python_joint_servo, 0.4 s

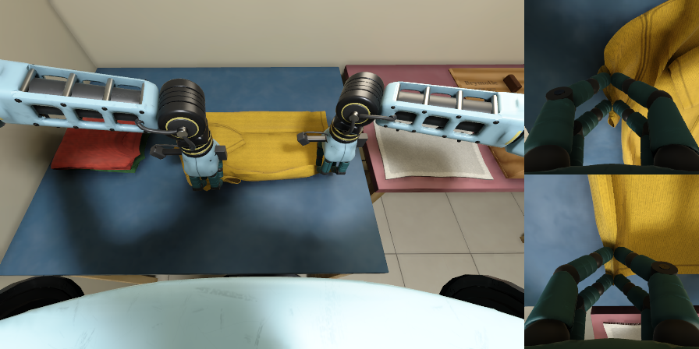R joints 82 50 -98 115 -101 80 -114, 413 -165 802, 0 0 -100, 100 0 0, 0, tips 19 -5 132, 19 10 132, -19 9 132, -19 -6 132. L joints 100 42 -113 124 -93 73 82, 364 117 830, 0 0 -100, 100 0 0, 0, tips 19 6 131, 19 -8 131, -19 -7 132, -19 9 132. Torso joints 627. Base. Head 0 62. Camera 118 0 1308, 47 0 -88, 0 -100 0
right.servo_j([1.425, 0.870, -1.704, 2.006, -1.763, 1.388, -1.984])
right.gripper.move(0.000)
right.move_thumb(0.019, -0.005, 0.132)
right.move_index(0.019, 0.010, 0.132)
right.move_middle(-0.019, 0.009, 0.132)
right.move_ring(-0.019, -0.006, 0.132)
left.servo_j([1.745, 0.728, -1.967, 2.171, -1.626, 1.268, 1.429])
left.gripper.move(0.000)
left.move_thumb(0.019, 0.006, 0.131)
left.move_index(0.019, -0.008, 0.131)
left.move_middle(-0.019, -0.007, 0.132)
left.move_ring(-0.019, 0.009, 0.132)
torso.move(0.627)
base.move(0.000, 0.000, 0.000)
head.move(-0.002, 1.077)

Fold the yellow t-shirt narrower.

right.servo_j([1.434, 0.857, -1.694, 1.976, -1.747, 1.396, -2.002])
right.move_thumb(0.019, 0.029, 0.106)
right.move_index(0.019, -0.037, 0.091)
right.move_middle(-0.019, -0.036, 0.091)
right.move_ring(-0.019, 0.039, 0.089)
left.servo_j([1.781, 0.721, -1.912, 2.072, -1.531, 1.319, 1.322])
left.move_thumb(0.019, -0.026, 0.108)
left.move_index(0.019, 0.034, 0.093)
left.move_middle(-0.019, 0.037, 0.091)
left.move_ring(-0.019, -0.036, 0.092)
